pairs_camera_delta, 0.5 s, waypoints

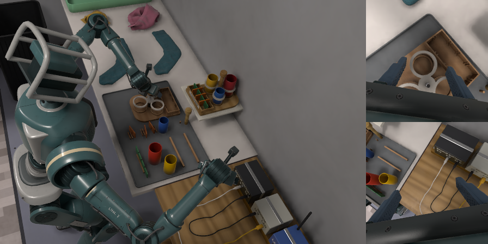R 124 184 1274, 9 18 98, 91 38 -16, 110. L -149 -147 1745, 18 16 97, 86 44 -24, 79. Base. Camera 1369, 11 -62 -78

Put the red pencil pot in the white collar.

R: position x=+0 y=+0 z=+0 | L: position x=+20 y=+60 z=-120 rotation rx=-3.9 ry=+12.8 rz=+18.3 grip=+1 | base forward=+0 left=+0 turn_left=+0.0
